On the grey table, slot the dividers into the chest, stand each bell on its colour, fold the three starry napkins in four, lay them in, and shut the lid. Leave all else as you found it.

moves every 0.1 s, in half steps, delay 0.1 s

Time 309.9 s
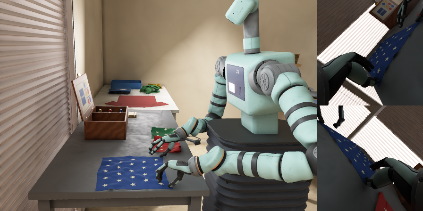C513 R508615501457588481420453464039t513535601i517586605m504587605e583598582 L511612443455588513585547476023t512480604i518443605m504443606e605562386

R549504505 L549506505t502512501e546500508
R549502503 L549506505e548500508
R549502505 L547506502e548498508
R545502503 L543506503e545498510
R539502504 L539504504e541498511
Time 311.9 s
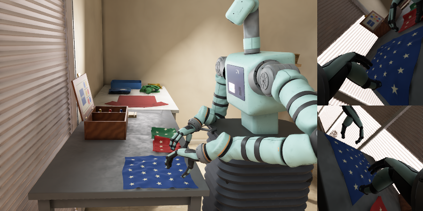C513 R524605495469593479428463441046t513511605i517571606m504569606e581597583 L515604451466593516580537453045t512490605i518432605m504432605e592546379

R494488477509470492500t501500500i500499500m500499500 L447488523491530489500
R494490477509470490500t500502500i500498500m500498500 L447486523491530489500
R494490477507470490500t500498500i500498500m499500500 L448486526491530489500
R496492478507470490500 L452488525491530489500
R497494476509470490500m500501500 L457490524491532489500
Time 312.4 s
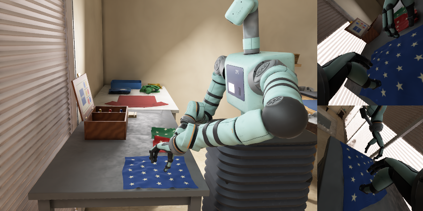C513 R522603489482596480444473422043t513512605i518568606m503567606e566595581 L503602456479597515568525431044t512490605i518432605m504432605e569534381

R497494476509470492500 L456492526490532491500
R499496477509470492500 L454494526490530491500
R501498475510470495500 L449498522490530493500
R502500473511468497500 L442498518487530496500e391408642
R504502474511468497500 L444500518487530496500e424456623
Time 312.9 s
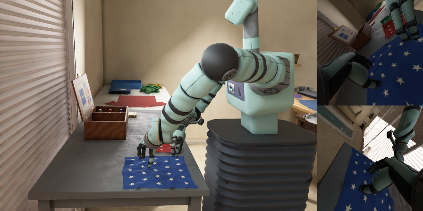C513 R522603481494599488471486405044t513512605i518568606m504568606e546587576 L487602463492599511543513411044t512489605i518432605m504432605e532503409

R506502475509470497500 L452504521489530495500e442490607
R506502475509470497500 L456506520489530495500e454510593
R505504476511470497500 L458508520489532495500e466526575
R504506480511470497500 L465508518491530495500e474538557
R505510485509472497500 L474512515491526495500e481544540
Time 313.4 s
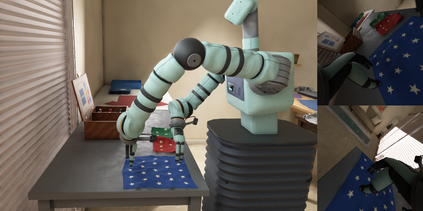C513 R523605475498600497497497400044t513512605i518568606m504568606e538580570 L475604467498600503517503402044t512489605i518432605m504432605e522503430

R505524485505482497500 L479526512494516498500e487556521
R504540487503494499500 L487542508e492564504
R505536491 L494536505e497552497
R503524499 L499524502e501534498
R501510503 L502510501
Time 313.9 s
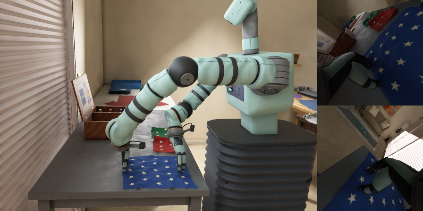C513 R523613471501600501508501400044t513512605i518568606m504568606e536579564 L471613469500600500508500400044t512489605i518432605m504432605e519516435

hold
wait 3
R502498501 L502498501
R502500501m500499500 L502500501
hold
R502502501 L504502501
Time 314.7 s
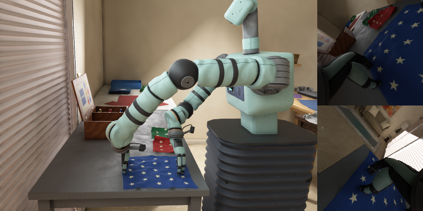C513 R523614472500600500507500400044t513512605i518568606m504568605e537580564 L471614469500600500508500400044t512489605i518432605m504432605e519518434

Lm499500500
hold
L502500501
Lt501499499
L502502501
hold
Rt500499500m500501500 Lt501499500
hold
Lt500500501m500499501
Ri501501499
Rt500503500i501497500m500498500 Lt500497500i500503500m500502500
Rt500505500i500495500m500495500 Lt500495500i500505500m500505500
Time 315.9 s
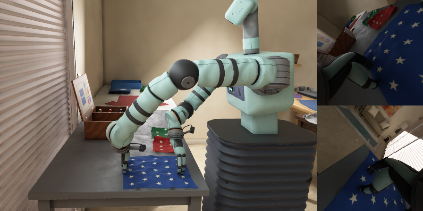C513 R523615471500600500507500400044t513511605i518567605m503568605e537580564 L471614470500600500508500400043t513489604i518432605m503433605e519519434

hold
Rt500505500i500495500m500495500 Lt500495500i500505500m500505500
Rt500505500i500495500m500495500 Li500504500m500505500
Ri500495500 Lt500496500i500504500m500505500
Rt500505500i500495500m500495500 Lt500496500i500504500m500504500
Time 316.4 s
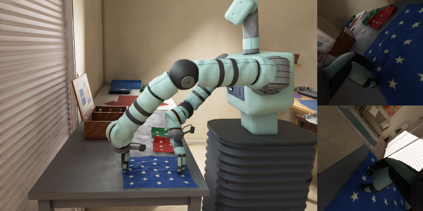C513 R524614471500600500507500400033t512516605i518561605m504561605e537580564 L471614470500600500508500400032t513485604i518439605m503440605e519519434

Rt500505500i500495500m500496500 L502500501t500495500i500504500m500504500
Rt500505500i500495500m500496500 Lt500495500i500504500m500504500
Rt500505500i500495500m500495500 L502502501t500495500i500504500m500504500
Rt500506500i500495500 Lt500495500i500504500m500505500
R501500503t500506500i500495500m500495500 Lt500494500i500504500m500505500
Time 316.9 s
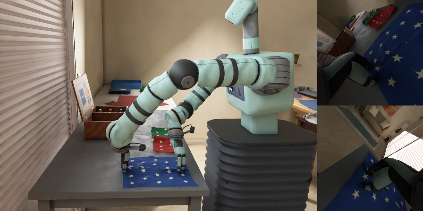C513 R524614471500600500507500400023t512520605i518555605m504555605e537580564 L471614469500600500508500400024t513481605i518444605m503446605e519519435

Rt500506500i500495500m500495500 Lt500494500i500504500m500505500
R502502501t501507500i500494500m500495500 Lt500494500i500504500m500505500
Rt501507499i500494500m500495500 L504500501t500493499i500505500m500505500
Rt501507499i500494500m500495500 Lt500493499i500505500m500505500
Rt500507499i500493499m500495500 L502502501t500494500i500505500m500505500
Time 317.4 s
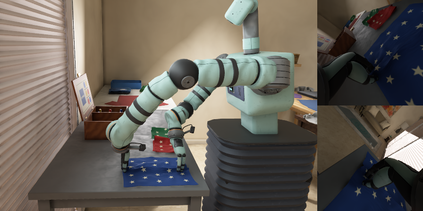C513 R524614472500600500507500400008t512527605i518548606m504547605e537580564 L471614469500600500508500400010t512475605i518450605m503453605e519518434

Rt500505500i500493498m500495500 Lt500496500i500505500m500505500
R501500503t500505500i500497499m500495500 Lt500495500i500505500m500505500
Rt501501499m500494499 Lt500494499i500506499m500506499
R499502502t502510497i499493498m500497498 Lt500498499i500506498m500501499
Rt502517494i498489496m500495497 Lt500493498m501503498
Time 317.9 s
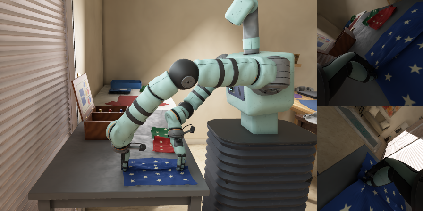C513 R524614472500600500507500400000t512531605i518544606m503541606e537580564 L471614470500600500508500400000t513470605i518456606m503459606e519519434

Rt503523491i498486494m501494496 Lt501485495i499509496m501505497
R502500501t503522491 Lt502479492i498513494m501507496
Lt502478491m501507496
hold
Lt502479492
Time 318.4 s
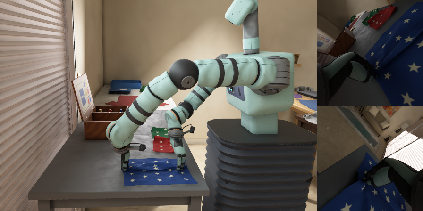C513 R523614472500600500507500400000t512532605i518542605m504541605e537580564 L471614469500600500508500400000t513469605i519458605m505460605e519519434

R502502501
hold
hold
R502500501
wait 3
R502502501
hold
hold
R502500501
hold
hold
R502492501 L504492501
R502480501 L504480499
R502464501 L503464499e505480485
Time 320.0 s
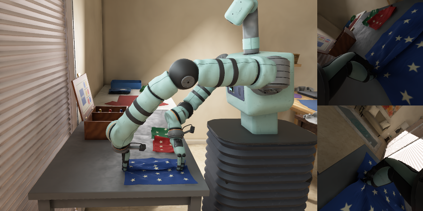C513 R523613472500600500507500400000t512532605i518542605m504542605e536579564 L471613469500600500508500400000t513469605i519457606m506460605e519517434

R504454501 L504452499e507474479
R504450499 L504448499e508472481
R504448499e470470501 L504448499e509472484
R504448501e461460505 L505448497e509472484
R504450499e466464500 L506450495e510474482
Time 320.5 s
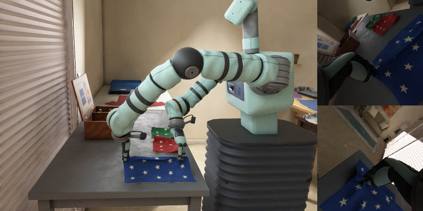C513 R524602471500600500507500400000t512532605i518542605m504542605e531575564 L471602469500600500508500400000t513469605i519457606m506460605e521509429

R504450495 L504448493e513476479
R507450490498498499500 L507448490e513478477
R510450486 L510450482e517478474
R509454484500500500500 L511454478e516480476
R509458484 L510458480e514488475
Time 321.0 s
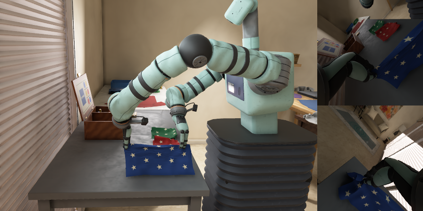C513 R525588469500600500508500400000t512532605i518542605m504542605e524565560 L473588465500600500508500400000t513469605i519457606m506460605e527499420

R509464484 L510466482
R508474488 L507476485
R504482493 L504482493
R503490499 L504490499
hold
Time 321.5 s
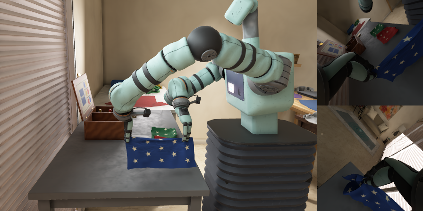C513 R527581465500600500508500400000t512532605i518542605m504542605e522561557 L474581461500600500508500400000t513469605i519457606m506460605e530496416

hold
hold
hold
hold
hold
